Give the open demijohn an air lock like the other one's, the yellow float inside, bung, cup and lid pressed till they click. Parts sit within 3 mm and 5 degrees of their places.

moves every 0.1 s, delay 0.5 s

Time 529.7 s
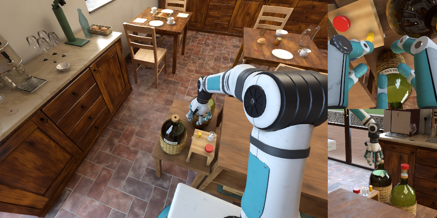C550 R550672374500600500500500600054t500465646i533489646m521528646r480528646l467489646e552546293

R526534495
R517527496
R509518497
R504508498
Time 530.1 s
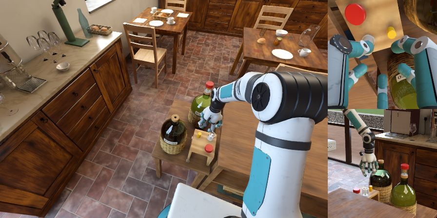C550 R569688372500600500500500600054t500465646i533489646m521528646r480528646l467489646e562553300

hold
hold
R500504500
R500511500
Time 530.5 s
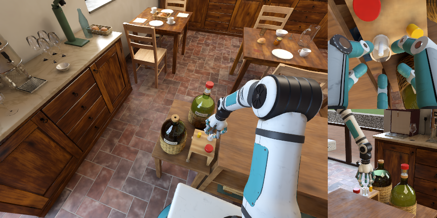C550 R577700370500600500500500600054t500465646i533489646m521528646r480528646l467489646e566559305

R500517499
R500520499t500501500i499500500m499499500r501499500l501500500
R500517499500500500500t500504500i495501500m497496500r503496500l504501500
R501511499t500508500i492502500m495494500r505493500l507503500
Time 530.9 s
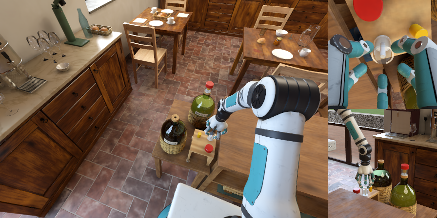C550 R578702370500600500500500600054t500465646i533489646m521528646r480528646l467489646e566560306

R501505499t500510500i490503500m494492500r506492500l510503500
Rt500503499i495502498m497496498r503496498l504502498
Rt500510495i485505493m491488493r509487493l514505493
Rt500517491i476508486m485479486r515479486l524508487
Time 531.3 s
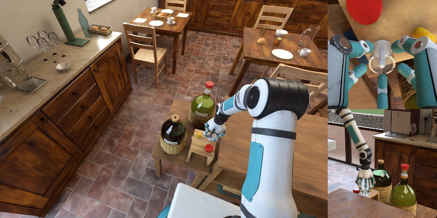C550 R577710370500600500500500600053t500465646i533489646m520528646r480528646l467489646e567564310

R500498498t500522489i470510482m482476483r518475482l529509483
R500491498
R500482499t500520489r518477483l527508484
R499470500m484476483
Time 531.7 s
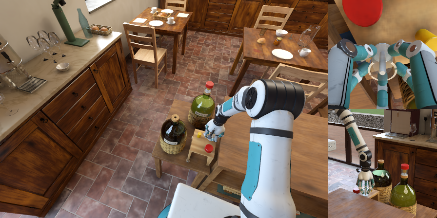C550 R578712370500600500500500600039t500472646i526491646m516522646r484522646l474492646e567567311

R496462500
R488457500i471509482
R480456502
R474456504
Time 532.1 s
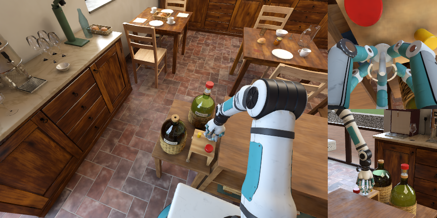C550 R577710370500600500500500600035t500474645i525492645m514521645r485520645l476492645e567565311

R471459504
R469461504
R467462504
R465464504
